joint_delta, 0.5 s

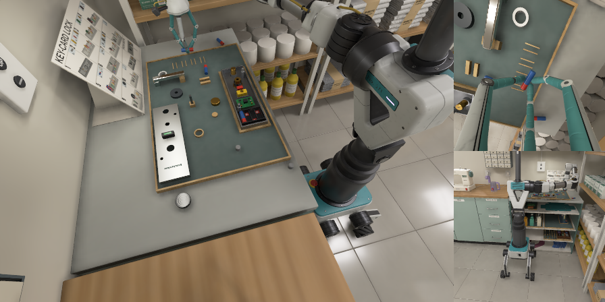R joints 110 76 -75 74 -95 111 -83, 542 -561 927, 0 0 -100, -18 -98 0, 12, tips 0 -16 200, 9 7 198, -7 7 199. Torso joints 188. Base. Camera 553 309 1466, -7 -53 -84, -97 24 -7

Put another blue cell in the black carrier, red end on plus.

R522517500706586529421488t500506498i498497499m503496499 B500500500
